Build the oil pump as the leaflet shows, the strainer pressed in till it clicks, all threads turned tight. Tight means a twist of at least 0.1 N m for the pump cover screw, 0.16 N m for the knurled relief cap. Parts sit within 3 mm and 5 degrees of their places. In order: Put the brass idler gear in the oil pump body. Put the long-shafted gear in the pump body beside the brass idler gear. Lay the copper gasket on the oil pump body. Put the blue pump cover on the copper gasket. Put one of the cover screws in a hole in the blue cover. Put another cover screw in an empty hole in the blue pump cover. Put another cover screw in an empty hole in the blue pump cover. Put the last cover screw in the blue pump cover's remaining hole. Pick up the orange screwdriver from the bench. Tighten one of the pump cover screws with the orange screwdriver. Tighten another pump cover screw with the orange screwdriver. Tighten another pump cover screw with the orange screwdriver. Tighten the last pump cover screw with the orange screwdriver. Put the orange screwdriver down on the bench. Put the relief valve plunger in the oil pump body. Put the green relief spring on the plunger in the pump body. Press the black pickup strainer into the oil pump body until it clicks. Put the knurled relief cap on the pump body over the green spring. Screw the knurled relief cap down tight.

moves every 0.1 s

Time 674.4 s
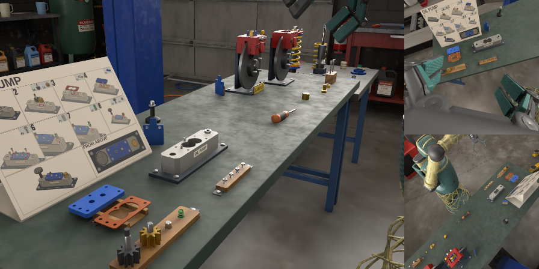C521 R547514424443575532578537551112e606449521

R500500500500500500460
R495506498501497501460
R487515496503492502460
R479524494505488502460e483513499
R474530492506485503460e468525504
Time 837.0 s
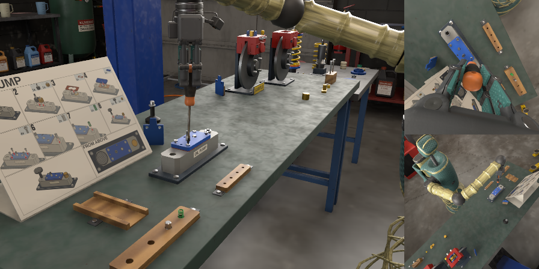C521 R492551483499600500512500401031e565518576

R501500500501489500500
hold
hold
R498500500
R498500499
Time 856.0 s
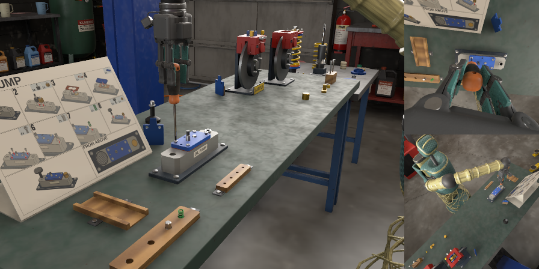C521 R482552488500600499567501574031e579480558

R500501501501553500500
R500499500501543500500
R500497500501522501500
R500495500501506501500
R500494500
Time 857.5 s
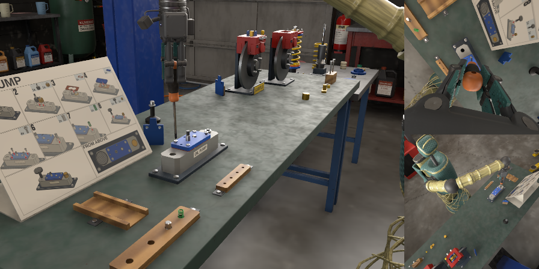C521 R482550487500600501466499594031e575488564

R501501498500447500500
R502500499500447499500
R502500500500447499500
R501500499500447500500
R501500500500447500500
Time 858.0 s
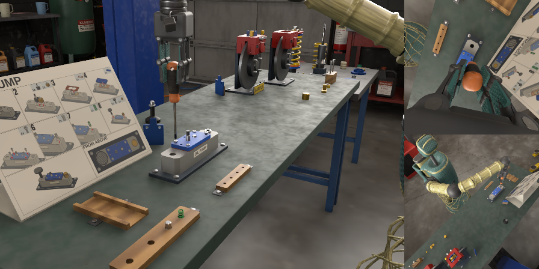C521 R483550487499600500403499523031e571497568

R501500500501447500500
R501500500501447500500
R501501499501447499500
R501500500500447499500
R501500500500447500500
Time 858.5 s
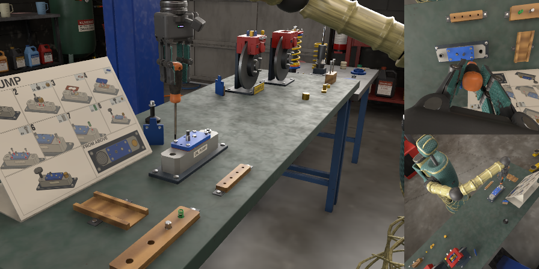C521 R483550487500600501421500439031e568505571

R501500501500447500500
R501500501500447500500
R500500501501447500500
R500500500501446500500
R500500500500456500500
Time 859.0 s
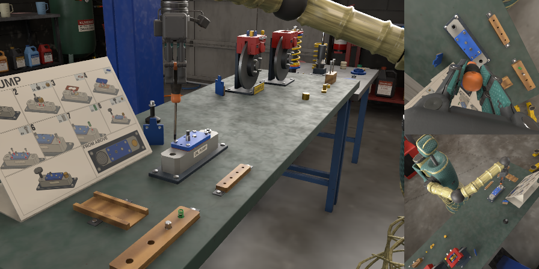C521 R483550488499600501516501401031e566511573

R500500500500478499500
R500499501500494500500
hold
hold
R500502500
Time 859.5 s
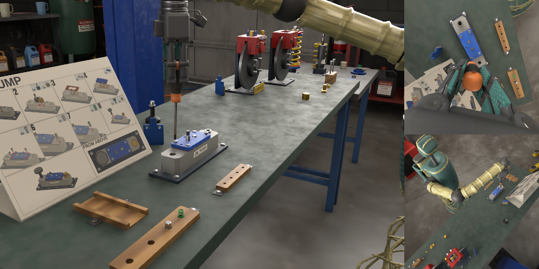C521 R483550488499600500527500404031e566512573

R501505499
R501505499
R500505500500503499500
R499506500500522499500
R500506499500542499500
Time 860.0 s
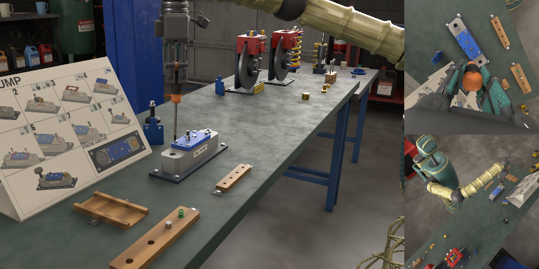C521 R483551488499600500514501401031e566512573

R500506499500552500500
R499506499500554500500
R499506499500554500500
R499506499500554500500
R499505499500554500500
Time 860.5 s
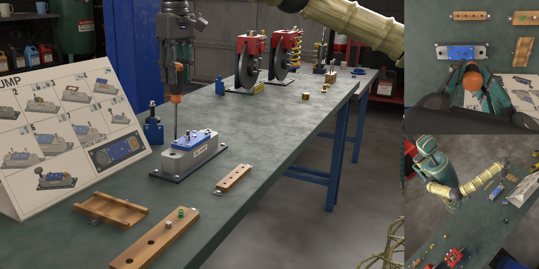C521 R483551487499600500420500440031e568506572

R498505500500554500500
R498505500500554500500
R498505500501554500500
R498505500501554500500
R499505500501554500500
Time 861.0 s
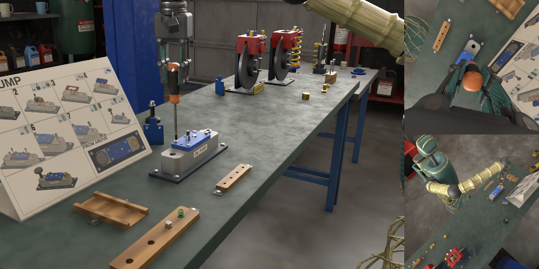C521 R483551487500600500406500533031e570499569

R499505500501554501500
R499505501501554501500
R498505501501554500500
R498505502501554500500e507481489
R499505502501554500500
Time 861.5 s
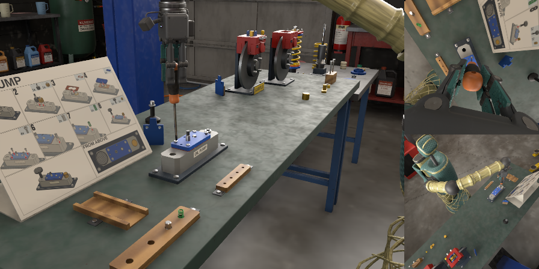C521 R482551487500600499476501597031e574490566

R500505501502554500500
R500502501501554500500
R500501501501554500500
R500501501501553500500
R500501501501553500500
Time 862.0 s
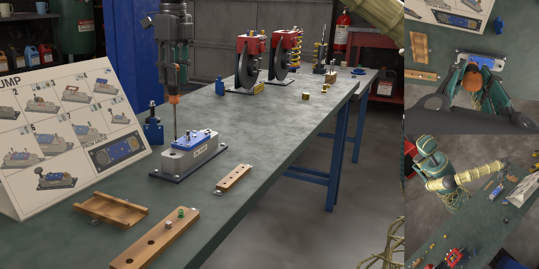C521 R482552488500600500561501579031e578481560

R501501501501553500500
R501500500501549500500e510481481
R500498500501531500500
R500495500
R500494500501502501500
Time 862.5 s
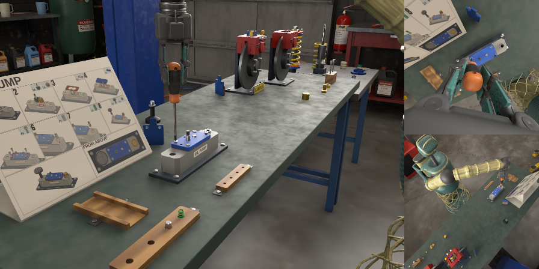C521 R482551488500600501597500524031e581474553

R500495500500497501500
R500498499500478500500
R499500500501458499500
R499501500501449499500
R500500499500447500500
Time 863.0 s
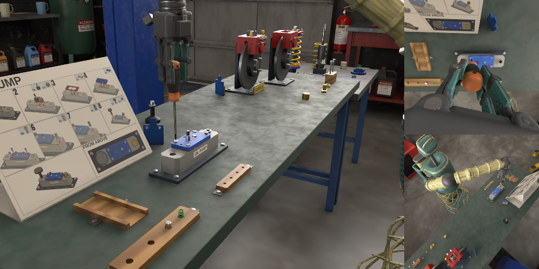C521 R482550488500600501566499575031e579479557

R500500499500447500500
R500500499500447499500
R500501499500447499500
R500501499500447500500e493515509
R501500499500447500500
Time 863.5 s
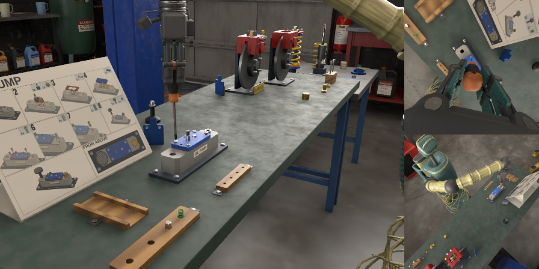C521 R482551487499600501474499596031e575488564

R501500498501447500500
R501500498501447500500
R501500499500447499500
R501500500500447499500
R501500500500447500500
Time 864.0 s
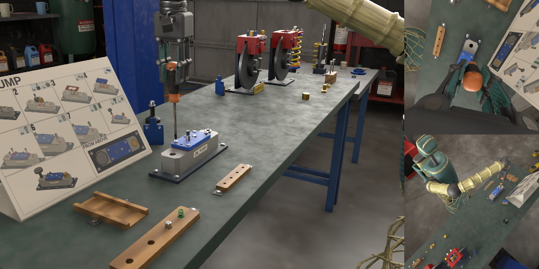C521 R482550487499600501405499531031e571497568

R502500499500447500500
R502500499501447500500
R501501500501447499500
R501500500501447499500
R501500500500447500500
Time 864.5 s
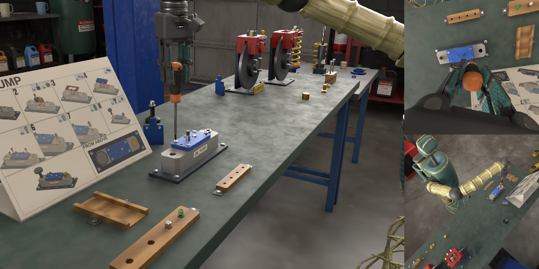C521 R483550487500600501422500438031e568505571

R501500500500447500500
R501500501500447499500
R500500501501447499500
R500500500500447500500
R500500500500450500500
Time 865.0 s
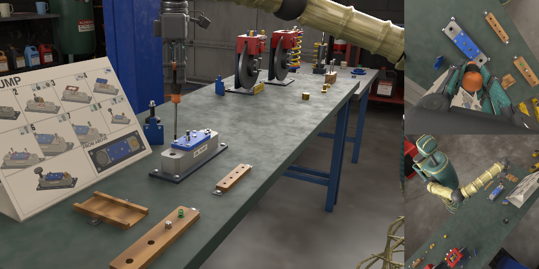C521 R483551488500600500508500400031e566511573

R500500501500468500500
hold
hold
R500499499500500500500
hold
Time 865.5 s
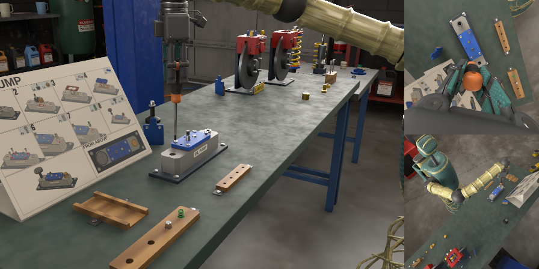C521 R483550488500600500527501404031e566513573

hold
R501502500
R501505500
R500505500
R500503500500503500500
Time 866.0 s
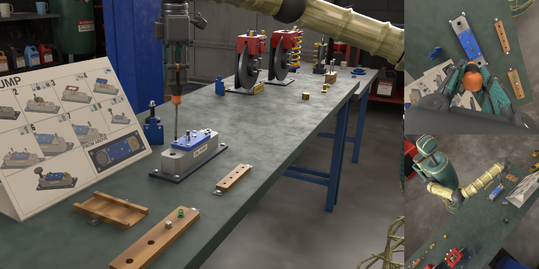C521 R483551488500600500526500404031e566513573

R500503499500522500500
R500503499500542500500
R499503499500552500500
R499503499500553500500
R499503499501554500500
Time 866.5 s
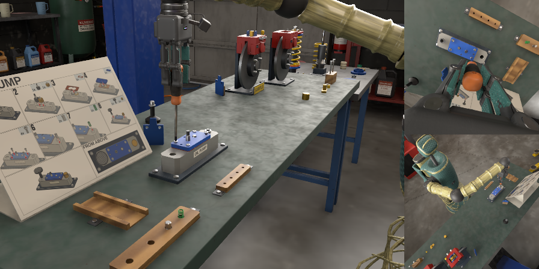C521 R483552487500600500450500414031e567509572

R499503499501554500500
R499503500501554500500
R499503500501554500500
R499503500501554500500
R499502500501554500500
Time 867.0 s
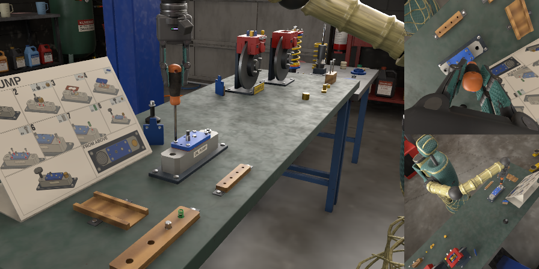C521 R483552487500600500400500495031e569502570

R499502500501554500500
R499502501501554500500
R499502501501554500500
R499502501501554500500
R499502501501553500500
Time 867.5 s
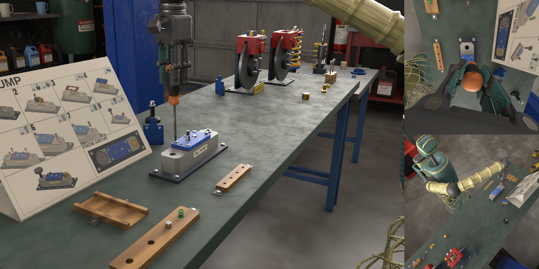C521 R482552487500600500433500574031e572495567

R500502501501554501500
R500502501501554500500
R500502502501553500500
R499502501501553500500
R500501501501553500500
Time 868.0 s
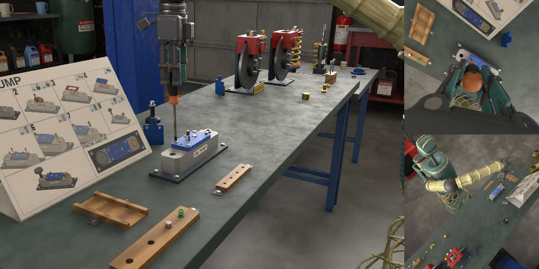C521 R482552488500600499526501597031e576486563

R500501501501554500500e510478483
R501501501501554500500
R501501501501553500500
R500500500501549500500
R500498500501531500500
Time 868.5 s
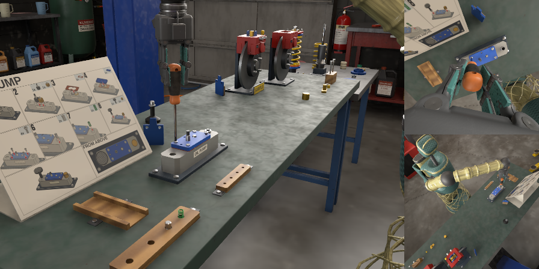C521 R482552488500600500596500527031e581476555

R500496500
R500495501
R500495500501496501500
R500498499501478500500
R500500499501458499500
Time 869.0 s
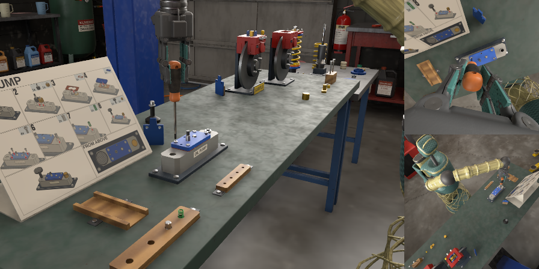C521 R483551488499600501590500544031e581476555

R499501500500449499500
R499500500500447500500
R500499499500447500500
R500500498500447499500
R500500498500447499500
